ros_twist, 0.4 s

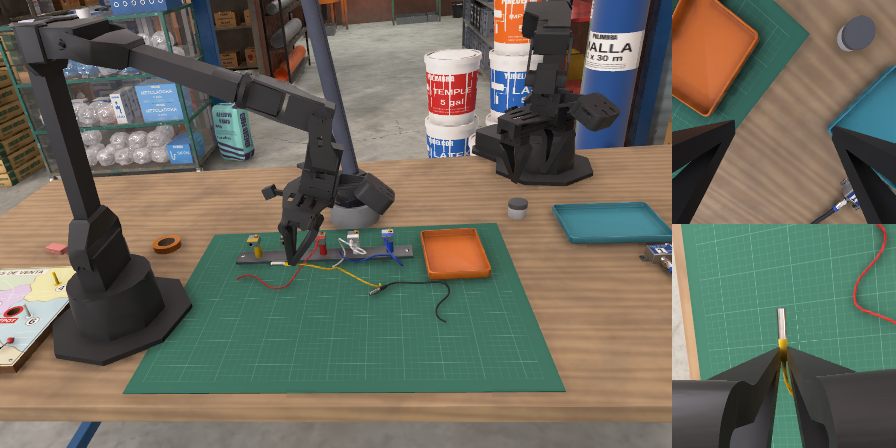R 236 -229 110, -6 -29 -96, -80 58 -13, 4. L 282 179 141, -4 -3 -100, -4 100 -3, 66. Camera 812 -440 484, -79 38 -47, 48 87 -9

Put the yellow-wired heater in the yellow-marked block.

right_twist: {linear: {x: -0.095, y: -0.051, z: -0.016}, angular: {x: -0.11, y: -0.08, z: -1.78}}
right_gripper: {position: 0.000}
left_twist: {linear: {x: 0.000, y: 0.000, z: 0.000}, angular: {x: 0.00, y: 0.00, z: 0.00}}
left_gripper: {position: 0.066}
